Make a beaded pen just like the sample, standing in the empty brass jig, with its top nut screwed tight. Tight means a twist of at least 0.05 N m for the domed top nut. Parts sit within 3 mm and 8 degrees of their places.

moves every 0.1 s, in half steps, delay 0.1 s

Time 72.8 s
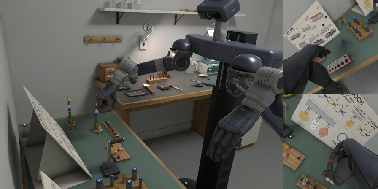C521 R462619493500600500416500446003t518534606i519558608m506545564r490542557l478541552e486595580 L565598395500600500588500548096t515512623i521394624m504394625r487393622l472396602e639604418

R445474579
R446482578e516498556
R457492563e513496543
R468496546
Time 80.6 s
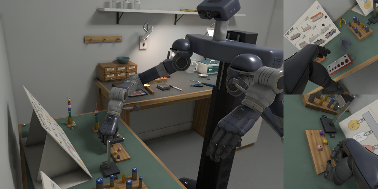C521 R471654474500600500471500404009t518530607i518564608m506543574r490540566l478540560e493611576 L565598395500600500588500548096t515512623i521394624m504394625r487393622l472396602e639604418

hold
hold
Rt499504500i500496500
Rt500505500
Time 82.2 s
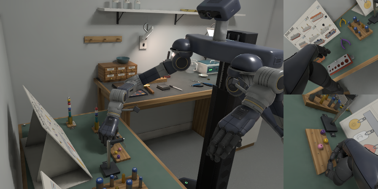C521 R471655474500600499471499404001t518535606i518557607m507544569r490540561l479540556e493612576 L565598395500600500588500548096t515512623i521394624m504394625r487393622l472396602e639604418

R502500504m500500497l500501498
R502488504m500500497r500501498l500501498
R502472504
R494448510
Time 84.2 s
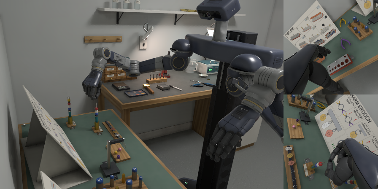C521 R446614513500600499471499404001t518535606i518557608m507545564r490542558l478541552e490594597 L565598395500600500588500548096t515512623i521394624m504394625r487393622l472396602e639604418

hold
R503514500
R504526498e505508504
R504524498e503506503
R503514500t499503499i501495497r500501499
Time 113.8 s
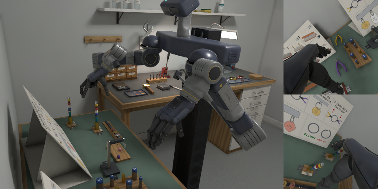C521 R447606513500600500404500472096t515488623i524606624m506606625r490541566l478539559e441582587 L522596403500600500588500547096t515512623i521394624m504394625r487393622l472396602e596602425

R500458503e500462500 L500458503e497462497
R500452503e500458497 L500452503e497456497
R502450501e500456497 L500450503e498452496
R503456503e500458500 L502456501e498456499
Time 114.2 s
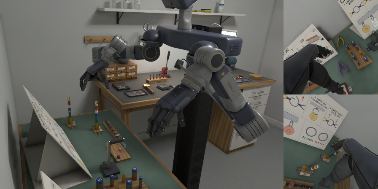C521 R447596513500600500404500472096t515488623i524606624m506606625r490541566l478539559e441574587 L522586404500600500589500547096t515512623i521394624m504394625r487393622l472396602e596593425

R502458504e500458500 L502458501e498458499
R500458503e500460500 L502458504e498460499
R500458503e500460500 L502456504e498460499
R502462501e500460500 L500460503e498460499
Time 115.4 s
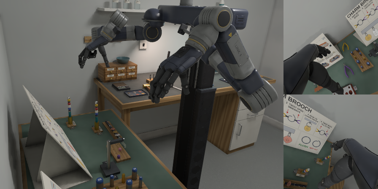C521 R447569513500600500404500472096t515488623i524606624m506606625r490541566l478539559e441546587 L522559403500600500588500547096t515512623i521394624m504394625r487393622l472396602e596566424

R500456503e500460500 L500456503e497458497
R500460503e500462500 L500460503e498460499
R502462504e500462500 L500460503e498460499
R503460503e500462500 L502458504e498460499
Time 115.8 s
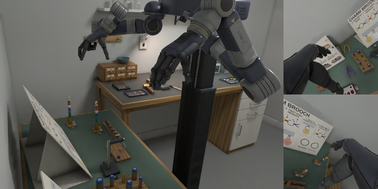C521 R447560513500600500404500472096t515488623i524606624m506606625r490541566l478539559e441537586 L522550403500600500588500547096t515512623i521394624m504394625r487393622l472396602e596557424

R502458501e500460500 L502458504e498460499
R500462503e500462500 L503462503e499462502
R502460504e500460500 L502460501e498460499
R502462504e500462500 L500460503e498462499
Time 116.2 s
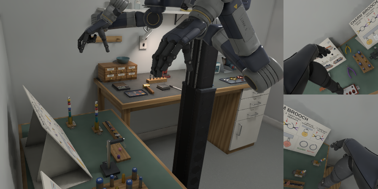C521 R447550513500600500404500472096t515488623i524606624m506606625r490541566l478539559e441526586 L522540403500600500588500547096t515512623i521394624m504394625r487393622l472396602e596546424

R500462503e500464500 L502462504e497462500
R500460503e500462500 L502460504e497462500
R502462504e500462500 L502460504e500462500
R503468503e500466503 L500468503e500466503
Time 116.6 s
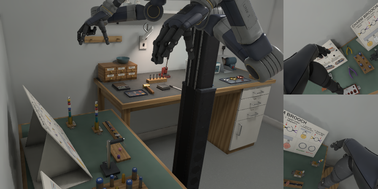C521 R447543513500600500404500472096t515488623i524606624m506606625r490541566l478539559e441520586 L522532403500600500588500547096t515512623i521394624m504394625r487393622l472396602e596539424

R503476503e500472503 L500476503e500474506
R500486503e502482501 L502484504
R500494503
hold
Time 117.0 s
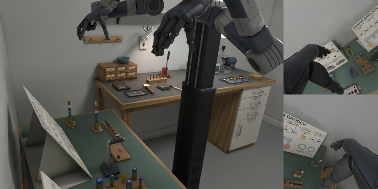C521 R447539513500600500404500472096t515488623i524606624m506606625r490541566l478539559e441514587 L522528404500600500588500547096t515512623i521394624m504394625r487393622l472396602e596534425

hold
hold
hold
R502498504499486502500t500513501i500492501m500491500e502488523
R502498504499470502500t500517501i500488501m500488500e505478544
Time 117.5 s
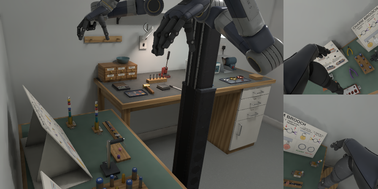C521 R447538513500600500404500472096t515488623i524606624m506606625r490541566l478539559e441514587 L522528403500600500588500547096t515512623i521394624m504394625r487393622l472396602e596534425

R500500506500458500500t500515501i500486501m500488500
R502502504498450499500t499513500i500488500m500488500e516514556
R502504504498446499500t499514500i500488500m500488500
R500504503500444500500t500513500i500489500m500488500
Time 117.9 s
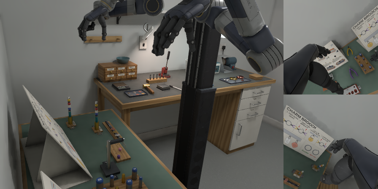C521 R447539513500600500420500440067t515507624i524589626m506590625r490541566l478539559e444514601 L522528404500600500588500547096t515512623i521394624m504394625r487393622l472396602e596534425

R500506503500444500500t500511500i500488500m500488500
R502510501500446500500t500509500i500488500m500488500
R502512501500446500500t500509500i500488500m500488500e518526528
R502512504500444500500t500509500i500488500m500488500e516522521
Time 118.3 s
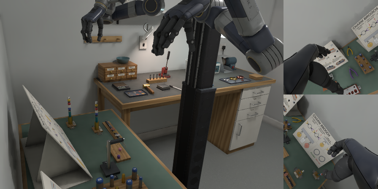C521 R447541513500600500447500415041t515520624i524576626m506577625r490541566l478539559e448519607 L522528404500600500588500547096t515512623i521394624m504394625r487393622l472396602e596534425

R502514504498444499500t500508500i500494500m501493500e514526515
R502516501498444499500t500503500i500495500m501495500
R500518503500444500500t500500499m500499500
R500520503499444502500t501504499i499495499m500497499r500500499l501500499
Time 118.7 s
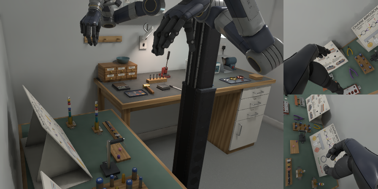C521 R447544513501600500488500401022t515529624i524565626m507566625r490541566l478539559e450524610 L522528404500600500588500547096t515512623i521394624m504394625r487393622l472396602e596533425

R502524501499444502500t500502500i500499500m500498500r500499500l501500500
R502526501500444500500t500503500i500498500m500498500
R503528503500446500500t500505499i500498499m500497499r500500497l500500498e491504474
R503530503500446500500t500499500i500501500m500500501r500500501l500500501
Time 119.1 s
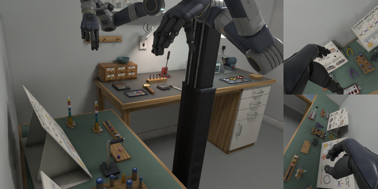C521 R447549512501600500530500405017t515531624i524562625m507563625r490540566l479539559e450529606 L522528404500600500588500547096t515512623i521394624m504394625r487393622l472396602e596533425

R500534503500444500500m500501500r500500501l500500501
R502538501500444500500
R502540501499444502500
R502542501499444502500e488498458
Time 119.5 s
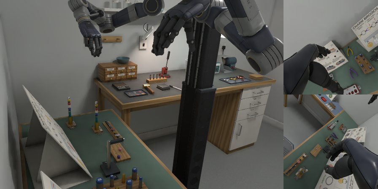C521 R447557512501600500567499426017t515531624i524563625m506563625r490540566l479539560e448530599 L522528404500600500588500547096t515512623i521394624m504394625r487393622l472396602e596533425

R503546503502446501500e488494458
R503548503502446501500e491498455
R502550501500444500500e492500451
R500552503500444500500e495500451
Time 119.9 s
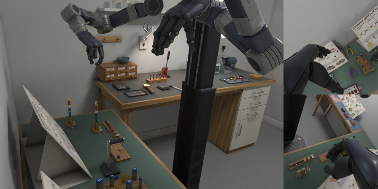C521 R447568512501600501592500460018t515530624i524563625m506564625r490540566l479539560e446530589 L522528403500600500588500547096t515512623i521394624m504394625r487393622l472396602e596533425

R500554503499446502500e496500449
R502556501499446502500e499500449
R502560501500444500500e502502446
R503562503500444500500e503502447
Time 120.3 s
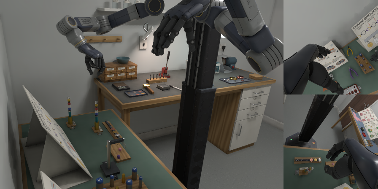C521 R447580512500600500600500502018t515530624i524563625m506564625r490540566l479539560e446530579 L522528403500600500588500547096t515512623i521394624m504394625r487393622l472396602e596533425

R503564503500444500500
R502564501499444502500
R500564503499446502500
R500562503500448500500
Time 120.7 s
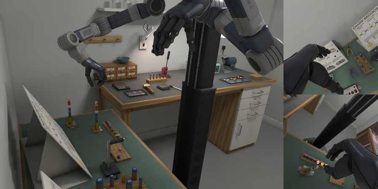C521 R447595512500600501590499544018t515530624i524563625m506564625r490540566l479539560e447532567 L522528403500600500588500547096t515512623i521394624m504394625r487393622l472396602e596533425

R503554503500454500500
R503540503499464502500
R500522503499480502500
hold
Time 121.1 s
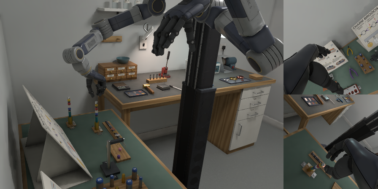C521 R448608512500600501568499573018t515530624i524563625m506564625r490540566l479539560e450534558 L522528403500600500588500547096t515512623i521394624m504394625r487393622l472396602e596533425

hold
hold
hold
R503508503e501496493
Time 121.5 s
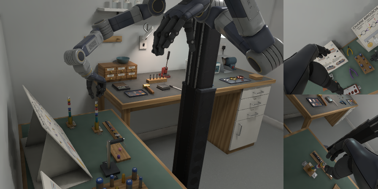C521 R447608512500600501567500574018t515530624i524563625m506564625r490540566l479539560e450534558 L522528404500600500588500547096t515512623i521394624m504394625r487393622l472396602e596533425

R503520503
R503526503
R503526503498498499500
R503520503
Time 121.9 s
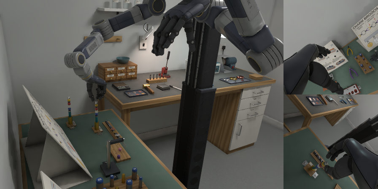C521 R448612512500600501567500574018t515530624i524563625m506564625r490540566l479539560e451535557 L522528403500600500588500547096t515512623i521394624m504394625r487393622l472396602e596533425

R502516504
R500508503
hold
hold
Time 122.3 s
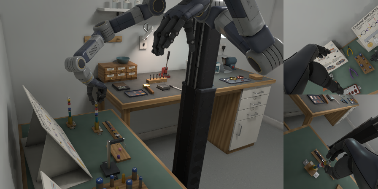C521 R448616512501600500567499574018t515530624i524563625m506564625r490540566l479539560e452537556 L522528403500600500588500547096t515512623i521394624m504394625r487393622l472396602e596533425

Rt500503500i500496500m500497500
Rt500504500i500495500m500496500
Ri500494500
Rt500503501i500494500m500496501
Rt500503501i500494500m500496501
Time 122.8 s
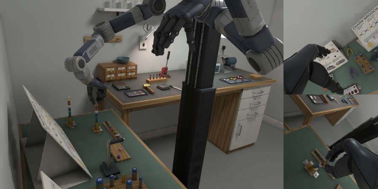C521 R448615512500600500567500574011t515534624i524559626m506560625r490540566l479539560e452536556 L522528403500600500588500547096t515512623i521394624m504394625r487393622l472396602e596533425

Rt500504500i500494500m500495500
Rt500502499i500497499m500494499
Rt500503499m500498499
Rt501508498i499496499m500498499r500500499l500500499
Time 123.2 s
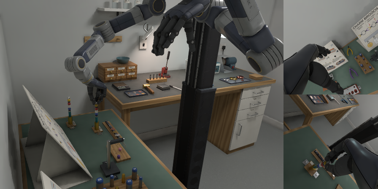C521 R448615512500600500567500574005t515535625i524554626m507556626r490540566l479539560e452536556 L522528403500600500588500547096t515512623i521394624m504394625r487393622l472396602e596533425

Rt501510497i499496499m500498498r500500497l500500497
Rt501508498
Rr500500497
Rm499496499r500500497l500501498
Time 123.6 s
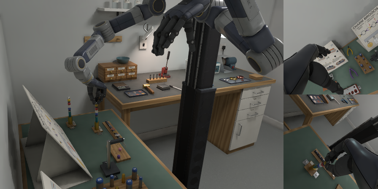C521 R448615512500600500567500574004t515536624i524553626m507557625r490540564l479539557e452536556 L522528403500600500588500547096t515512623i521394624m504394625r487393622l472396602e596533425

Rl500501498
hold
R502500504499508502500m500496498r500501498l500500498
R500500503499546502500t501508498
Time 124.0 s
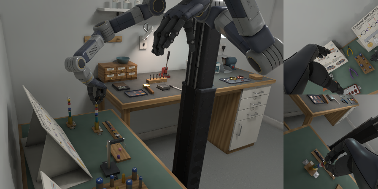C521 R448615512500600500567500574003t515536625i524553626m506556626r490540561l478540555e452536556 L522528403500600500588500547096t515512623i521394624m504394625r487393622l472396602e596533425

R499500504500584500500l500501498e496518544
R500500506500602500500i499496498r499501498
R500500506498604499500t501509497i498495498e502530586
R500500506498604499500l500500499
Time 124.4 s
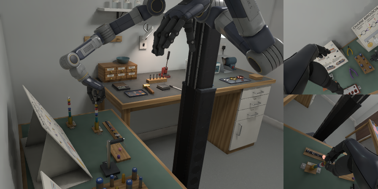C521 R448616512500600500600500509003t515536625i524553625m506556626r490541558l478541553e452542571 L522528403500600500588500547096t515512623i521394624m504394625r487393622l472396602e596533425

R500500506500606500500m500495498r500501498
R503500505500606500500e540542603
R503500505500604500500
R503500505500604500500
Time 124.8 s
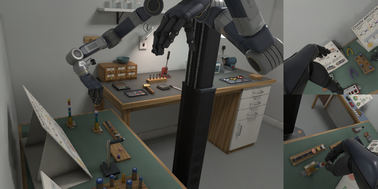C521 R448616513500600500581500442003t515537624i524553626m507556626r490542557l478541552e457549588 L522528404500600500588500547096t515512623i521394624m504394625r487393622l472396602e596533425

R502500504500604500500e578546575
R503502503500604500500
R503502503500604500500
R504500501500600500500
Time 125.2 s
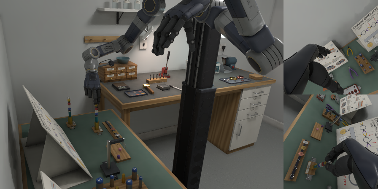C521 R448616513500600500515500401003t515537624i524553626m507556626r490542557l478541552e475560605 L522528404500600500588500547096t515512623i521394624m504394625r487393622l472396602e596533425

R504502501502596501500
R504502501502596501500
R503502503502596501500
R503502503503598500500
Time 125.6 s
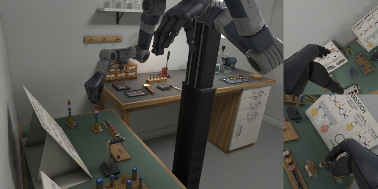C521 R448615512500600499436500423003t514537624i524553626m507556626r490542557l478541552e506574598 L522528404500600500588500547096t515512623i521394624m504394625r487393622l472396602e596533425

R503502503503602500500
R500500503503604500500
R502502504503604500500t502508498i499496499
R507504504503578500500t501504499i500498499m500498499
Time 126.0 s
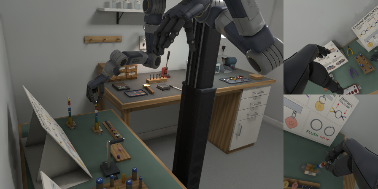C521 R447615512500600499402500482003t514537624i524553626m507556626r490542557l478541552e517577585 L522528403500600500588500547096t515512623i521394624m504394625r487393622l472396602e596533425

R509504505503538500500t500499500i500500499m500501500
R505504507503484500500t500499500i500502500m500502500
R502504507503434500500t500497500i500503500m500503500
R501504508501408498500t500497500i500504500m500504500
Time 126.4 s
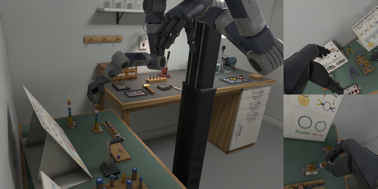C521 R448615512499600500401499485007t514534625i524555626m507558626r490542557l478541552e519577581 L522528403500600501588500547096t515512623i521394624m504394625r487393622l472396602e596533425

R502502507501400498500t500494500i499509500m500506500r500499502l500500502
R503502505501400498500t500497500i500507500m500504500l501499504e429476586
R505502504500402497500r500498506l500499503
R504500501498404499500i500501500r500500504
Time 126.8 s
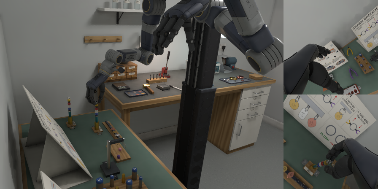C521 R448616513500600501431501428018t514530625i524563625m507563626r490541559l478540555e506574597 L521528404500600500589500547096t515512623i521394624m504394625r487393622l472396602e596533425

R502498501498404499500r500500503l500500502
R497498503498404499500r500500502e370426531
R496498505498402499500r500500502
R497498503498402499500r500500502l500500502
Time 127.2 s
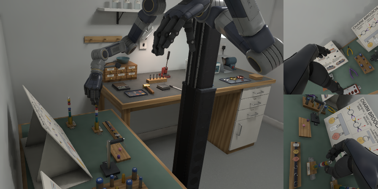C521 R448616513499600501497501400018t514530625i524563626m507564626r490541563l478540557e480561609 L522528404500600500588500547096t515512623i521394624m504394625r487393622l472396602e596533425

R497496500498400499500r500500502
R500496497498400499500
R501496498498402499500l501500501
R502498501498402499500r500500501
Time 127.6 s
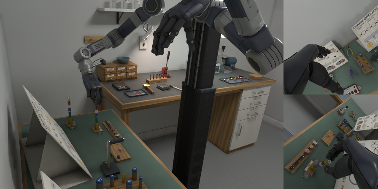C521 R448616513499600501567501426018t514530625i524563626m507564626r490541565l478540558e462550599 L522528404500600500588500547096t515512623i521394624m504394625r487393622l472396602e596533425

R500498500498400499500l501499501e453460399
R500498500500400500500
R500498500500402500500
R503500500500402500500e488466400
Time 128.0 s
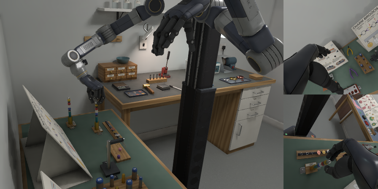C521 R447616512500600500600500493018t514530625i524563626m507564626r490541566l479539560e452542579 L521528403500600500588500547096t515512623i521394624m504394625r487393622l472396602e596533425

R502500501500402500500
R502498501500402500500t501506500i500495500m499494500
R503498503500402500500e508476436
R500500503500420503500t500506500i500494500m500493499
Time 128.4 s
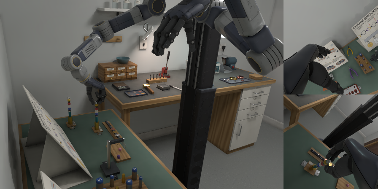C521 R448616512501600500577500564013t515533625i524561626m506561626r490541566l479539560e451536559 L522528403500600500588500547096t515512623i521394624m504394625r487393622l472396602e596533425

R500500503502460501500t500505500i500494500m500493499
Rt500505500i500494500
Rt500503499i500498499m500499499
Rt501507497i499498498m500499498r500500498l500500499
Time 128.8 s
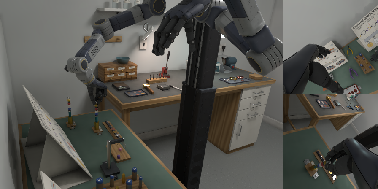C521 R448616512500600501557499582005t515536625i524556626m506555626r490541566l479539560e452534554 L522528403500600500588500547096t515512623i521394624m504394625r487393622l472396602e596533425

R502500504497522500500t501510496i499497498m500498498r500500497l500500497
R502498504497562500500t501509497l501500497
R500498506500594500500i499495499m500495499r500500497e494518547
R500500506500604500500r500500497l501501498
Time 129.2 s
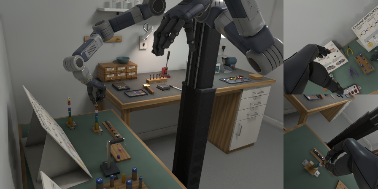C521 R448616512500600500580500560004t515538624i524557626m506556625r490540563l479539557e451535557 L522528403500600500588500547096t515512623i521394624m504394625r487393622l472396602e596533425

R500500506500604500500l500500498
R500500506500604500500r500500497l500500498e506530595
R502498504499606502500l500500498
R503500505499606502500e531536608
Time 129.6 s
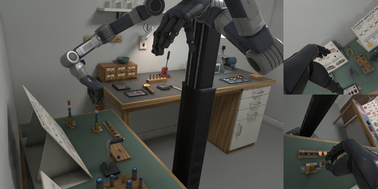C521 R447616512500600501599501483003t515538624i524556626m507555626r490540560l479539555e451541575 L522528404500600500588500547096t515512623i521394624m504394625r487393622l472396602e596534425

R503500505498604499500r500501498l500501498
R503500505498604499500
R502500504499604502500e563538586
R503500503500602503500t502508498r500501499l500501499
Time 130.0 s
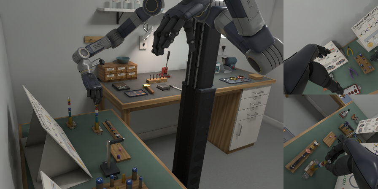C521 R447616513500600500547500412003t515538624i524556626m507555626r490541558l479540552e465552603 L522528404500600500588500547096t515512623i521394624m504394625r487393622l472396602e596534425

R506500502500598500500
R506500502500594500500
R504500501500592500500i499495498r499501499
R504500501500592500500
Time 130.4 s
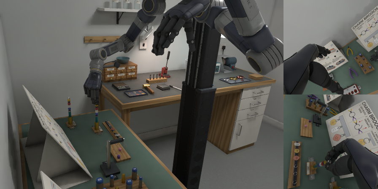C521 R448616513500600501484501401003t515537624i524556626m507555626r490542557l478541552e477558610 L522528404500600500588500547096t515512623i521394624m504394625r487393622l472396602e596533425

R504502501500592500500
R504502501502594501500
R503500500503598500500
R502500501503600500500
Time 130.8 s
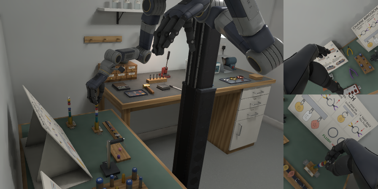C521 R448616512500600499423500436003t515537625i524556626m507555626r490543557l478541552e503573601 L522528404500600500588500547096t515512623i521394624m504394625r487393622l472396602e596533425

R503502503503602500500
R505502504503578500500t501504499i499498499m500498499
R507502504503538500500t500499500i500501500m500501500
R505504504503484500500t500498500i500502500m500502500
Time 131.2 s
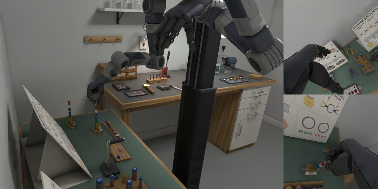C521 R448615512500600499400500495004t515537625i524556626m507555626r490543557l478541552e521577578 L522528403500600500588500547096t515512623i521394624m504394625r487393622l472396602e596533425

R503504505503430500500t500497500i500503500m500503500e431498596
R502502510501402498500t500496500i500504500m500504500
R502504510500396497500t500495500i500505500m500507500r500500502l500500502e414474603
R502502504500400497500r500500504
